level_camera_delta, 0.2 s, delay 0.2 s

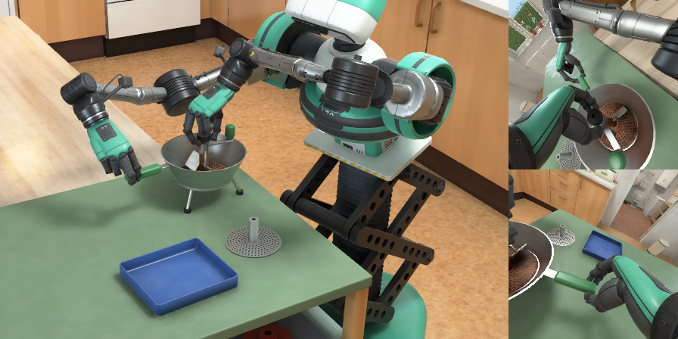R -251 917 1668, 24 96 14, 52 -1 -85, 18, tips 15 29 124, 24 62 125, 6 63 125, -10 43 56, -22 42 51. L -92 877 1787, 2 100 1, 87 -2 49, 30, tips 14 -23 124, 25 -70 125, 6 -67 125, -10 -41 58, -22 -41 52. Base. Camera 1034, 1 47 88, 100 -3 0

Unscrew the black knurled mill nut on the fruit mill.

R500500500500500500485t504525491i498488496m499487495r500500500l501499501 L499499500502598501512t501505500i499495500m500492501r500500505l502503505 B500500500
